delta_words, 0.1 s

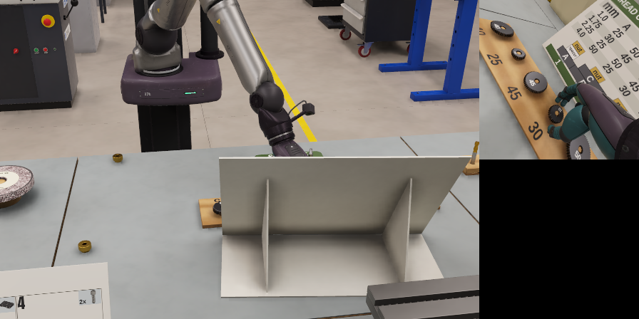R 138 669 1079, 0 100 0, 58 0 -82, 50, tips 15 15 124, 24 80 126, 6 79 125, -10 40 66, -21 39 60. Base. Camera 699, 0 47 88, 100 0 0

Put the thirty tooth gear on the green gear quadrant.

R right 0 tipaway 0 close 2t500503500i500497500m500497500r500501499l500500500
